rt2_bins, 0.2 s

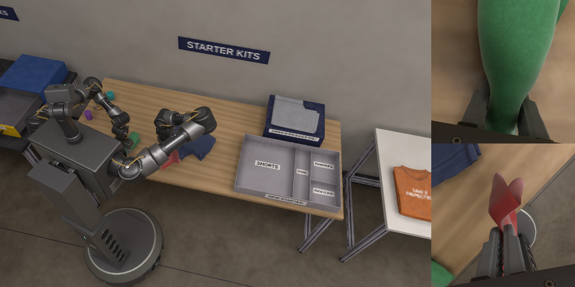R 380 -221 221, -1 -1 -100, -36 -93 1, 4. L 380 108 15, 0 0 -100, 9 -100 0, 29. Base. Camera -404 -833 1681, 54 23 -81, 44 -89 5

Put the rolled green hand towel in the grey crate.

0 128 128 128 128 128 128 242 128 128 146 128 128 128 189 128 128 128
